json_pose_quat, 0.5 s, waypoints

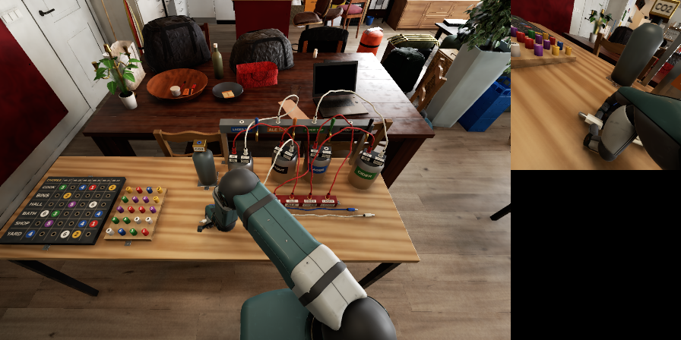R 526 388 -1, -4 35 -94, 97 23 4, 2, tips 18 34 105, 19 58 106, 7 44 71. Base. Camera 18 172 949, 65 -1 -76, -1 -100 0
{"arm": {"position": [0.526, 0.388, -0.001], "rotation": [0.125, -0.607, -0.774, -0.125], "gripper": 0.002, "thumb": [0.018, 0.034, 0.105], "index": [0.019, 0.058, 0.106], "middle": [0.007, 0.044, 0.071]}, "base": [0.000, 0.000, 0.000]}

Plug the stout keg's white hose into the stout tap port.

{"arm": {"position": [0.526, 0.388, 0.017], "gripper": 0.000, "thumb": [0.019, 0.044, 0.101], "index": [0.021, 0.047, 0.102], "middle": [0.007, 0.044, 0.065]}}
